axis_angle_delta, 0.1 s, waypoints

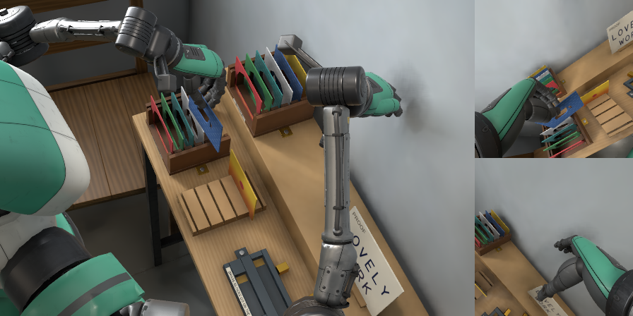R 552 -214 357, 0 0 -100, 100 0 0, 96, tips 15 -12 123, 21 106 124, 4 106 125, -13 107 122, -28 104 102. L 467 33 211, -1 -12 -99, -93 36 -3, 0, tips 15 -40 125, 21 -55 126, 4 -53 125, -13 -50 122, -28 -50 109. Camera -35 -508 1254, 38 34 -86, 74 -66 7

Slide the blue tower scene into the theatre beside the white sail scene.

right position: 0.0 0.0 0.0
left position: 1.4 2.6 0.1; rotation: 0.20 0.41 0.89 3.3; thumb: 0.0 -0.4 -0.1; index: 0.1 0.3 0.0; middle: 0.0 0.1 0.0; ring: 0.0 0.1 0.0; little: 0.0 0.0 0.0
